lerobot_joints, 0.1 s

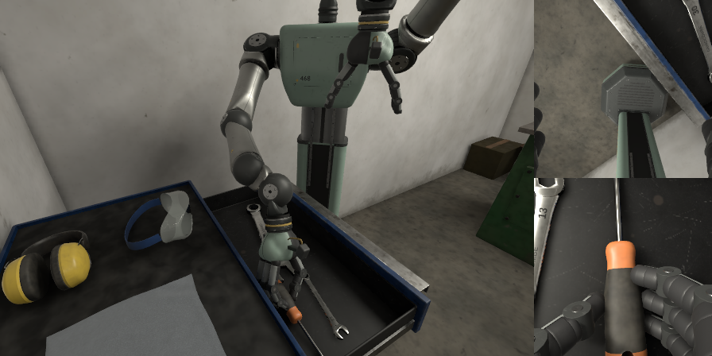R joints 54 3 -46 50 -48 -49 127, 745 6 28, 44 19 -88, 72 -66 22, 26, tips 0 -22 144, 23 15 145, 0 21 146, -23 20 146. L joints 145 25 -121 110 -70 44 -101, 469 127 389, 0 0 -100, 0 -100 0, 126, tips 0 76 145, 23 -74 147, 0 -74 147, -23 -74 147. Torso joints 804. Camera 1137 92 540, -84 -25 -47, -27 96 -3
{"right_j1.pos": 54.0, "right_j2.pos": 3.3, "right_j3.pos": -46.0, "right_j4.pos": 49.9, "right_j5.pos": -47.6, "right_j6.pos": -48.6, "right_j7.pos": 126.7, "right_grip.pos": 20, "right_thumb_x.pos": 0.0, "right_thumb_y.pos": -21.8, "right_thumb_z.pos": 144.3, "right_index_x.pos": 23.0, "right_index_y.pos": 15.2, "right_index_z.pos": 144.9, "right_middle_x.pos": 0.0, "right_middle_y.pos": 21.5, "right_middle_z.pos": 146.5, "right_ring_x.pos": -23.0, "right_ring_y.pos": 20.0, "right_ring_z.pos": 146.3, "left_j1.pos": 144.7, "left_j2.pos": 25.0, "left_j3.pos": -120.7, "left_j4.pos": 109.7, "left_j5.pos": -69.8, "left_j6.pos": 44.1, "left_j7.pos": -100.9, "left_grip.pos": 100, "left_thumb_x.pos": 0.0, "left_thumb_y.pos": 75.7, "left_thumb_z.pos": 144.9, "left_index_x.pos": 23.0, "left_index_y.pos": -74.0, "left_index_z.pos": 146.6, "left_middle_x.pos": 0.0, "left_middle_y.pos": -74.0, "left_middle_z.pos": 146.6, "left_ring_x.pos": -23.0, "left_ring_y.pos": -74.0, "left_ring_z.pos": 146.6, "t1.pos": 804.1}

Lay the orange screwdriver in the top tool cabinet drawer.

{"right_j1.pos": 53.4, "right_j2.pos": 3.5, "right_j3.pos": -46.7, "right_j4.pos": 49.6, "right_j5.pos": -45.7, "right_j6.pos": -47.4, "right_j7.pos": 125.6, "right_grip.pos": 8, "right_thumb_x.pos": 0.0, "right_thumb_y.pos": 1.8, "right_thumb_z.pos": 134.8, "right_index_x.pos": 23.0, "right_index_y.pos": 5.7, "right_index_z.pos": 141.1, "right_middle_x.pos": 0.0, "right_middle_y.pos": 4.2, "right_middle_z.pos": 140.6, "right_ring_x.pos": -23.0, "right_ring_y.pos": 4.9, "right_ring_z.pos": 141.4, "left_j1.pos": 144.7, "left_j2.pos": 24.9, "left_j3.pos": -120.7, "left_j4.pos": 109.6, "left_j5.pos": -69.8, "left_j6.pos": 44.1, "left_j7.pos": -100.9, "left_grip.pos": 100, "left_thumb_x.pos": 0.0, "left_thumb_y.pos": 75.7, "left_thumb_z.pos": 144.9, "left_index_x.pos": 23.0, "left_index_y.pos": -74.0, "left_index_z.pos": 146.6, "left_middle_x.pos": 0.0, "left_middle_y.pos": -74.0, "left_middle_z.pos": 146.6, "left_ring_x.pos": -23.0, "left_ring_y.pos": -74.0, "left_ring_z.pos": 146.6, "t1.pos": 804.1}
